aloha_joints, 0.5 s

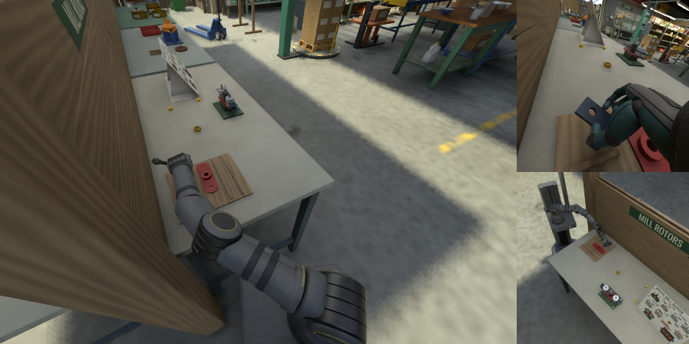R joints -65 75 -59 52 51 30 55, 606 424 58, 17 48 -86, 95 -32 0, 20, tips 14 16 91, 14 58 92, 5 37 54. Torso joints 549. Base. Head -6 49. Camera 18 153 669, 66 -7 -75, -10 -100 0
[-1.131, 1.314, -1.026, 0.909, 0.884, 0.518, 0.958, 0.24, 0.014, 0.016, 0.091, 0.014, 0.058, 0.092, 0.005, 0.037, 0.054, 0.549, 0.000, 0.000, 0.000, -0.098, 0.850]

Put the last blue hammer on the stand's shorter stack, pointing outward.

[-1.139, 0.925, -0.773, 1.445, 0.887, 0.318, 0.359, 0.06, 0.013, 0.018, 0.089, 0.015, 0.053, 0.089, 0.005, 0.037, 0.053, 0.550, 0.000, 0.000, 0.000, -0.101, 0.849]
